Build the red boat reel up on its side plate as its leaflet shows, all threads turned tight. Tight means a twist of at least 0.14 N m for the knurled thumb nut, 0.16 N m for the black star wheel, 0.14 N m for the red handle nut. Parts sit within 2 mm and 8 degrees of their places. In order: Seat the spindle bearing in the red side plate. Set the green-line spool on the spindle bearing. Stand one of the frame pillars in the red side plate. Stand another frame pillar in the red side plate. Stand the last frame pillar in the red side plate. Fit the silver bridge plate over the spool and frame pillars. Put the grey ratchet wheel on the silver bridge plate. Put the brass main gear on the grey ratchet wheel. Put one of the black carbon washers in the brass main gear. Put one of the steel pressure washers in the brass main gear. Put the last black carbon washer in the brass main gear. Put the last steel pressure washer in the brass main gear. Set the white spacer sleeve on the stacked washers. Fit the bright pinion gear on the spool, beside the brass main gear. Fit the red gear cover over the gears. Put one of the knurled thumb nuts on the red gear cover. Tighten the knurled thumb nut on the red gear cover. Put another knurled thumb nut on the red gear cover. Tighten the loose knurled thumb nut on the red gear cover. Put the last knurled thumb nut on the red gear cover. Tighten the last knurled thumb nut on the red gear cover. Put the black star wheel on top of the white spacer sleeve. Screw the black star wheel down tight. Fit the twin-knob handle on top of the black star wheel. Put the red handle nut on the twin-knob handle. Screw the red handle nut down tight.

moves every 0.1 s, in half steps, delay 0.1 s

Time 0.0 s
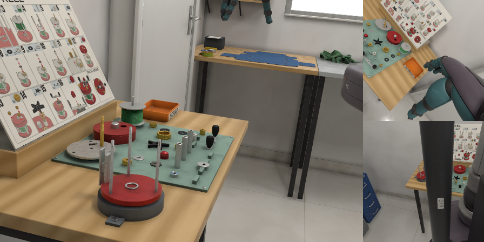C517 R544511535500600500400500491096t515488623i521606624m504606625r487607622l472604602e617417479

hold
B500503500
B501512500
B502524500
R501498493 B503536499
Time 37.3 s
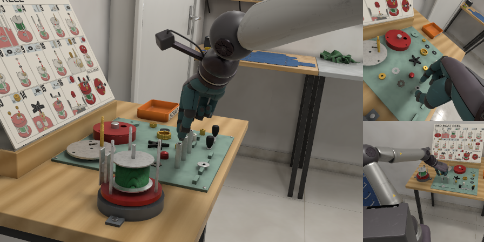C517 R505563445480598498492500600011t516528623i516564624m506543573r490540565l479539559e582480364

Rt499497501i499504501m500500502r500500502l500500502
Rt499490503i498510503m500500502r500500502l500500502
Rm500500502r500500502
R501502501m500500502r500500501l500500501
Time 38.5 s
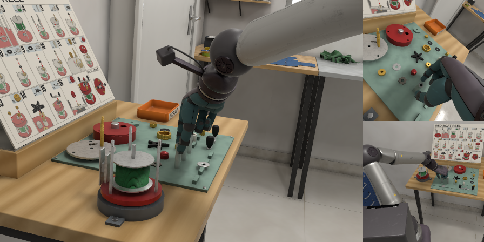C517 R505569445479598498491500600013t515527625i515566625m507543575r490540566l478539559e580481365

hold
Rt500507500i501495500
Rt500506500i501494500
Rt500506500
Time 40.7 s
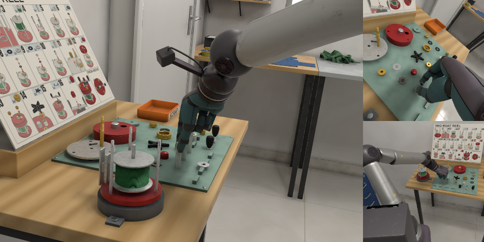C517 R505569445479598498491500600000t515537624i516558625m507544564r490541557l479541552e580481365

R493430459500510500500t502512496i502488496r500502499
R486422432500516500500
R482418411500522500500
R479420394500526500500
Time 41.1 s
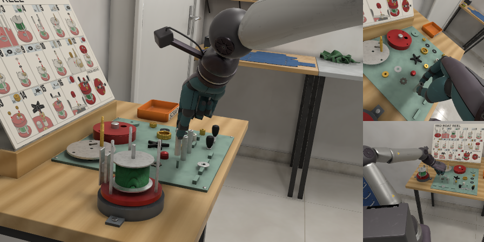C517 R504560440479598499495500600000t515537624i516558625m507545563r490543556l478541551e584480361

R478422387500530500500
R478426381500530500500
R478432384500530500500
R479440391500528500500
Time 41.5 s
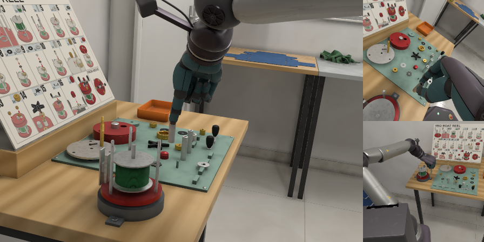C517 R501548424479598502509500600000t515537624i516558625m507545563r490543556l478541551e588484352

R482452405499524499500
R488470425499520499500
R492484446499514499500
R494494469
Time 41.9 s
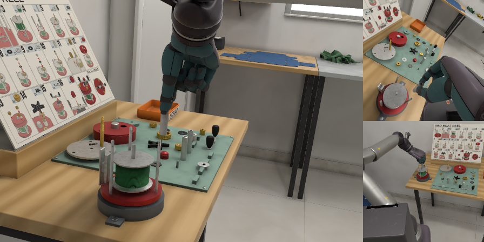C517 R497540408479598505523500597000t515537624i516558625m507545563r490543556l478541551e587489347

hold
R499500496499502501500
hold
hold
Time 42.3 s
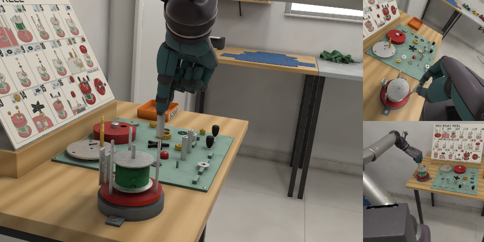C517 R496539404480598506526500597000t515537624i516558625m507545563r490543556l478541551e586490345

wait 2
R503500503
R503502503503500500500
R503506503
R501510501
R501512501
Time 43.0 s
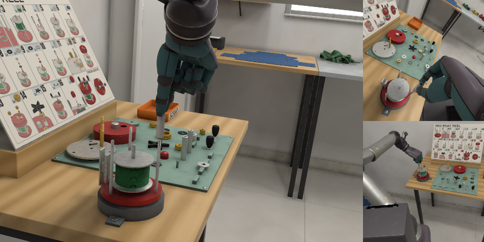C517 R496540404480598506526499596000t515537624i516558625m507545563r490543556l478541551e586491345

R501514501
R501514501
R501514501
hold
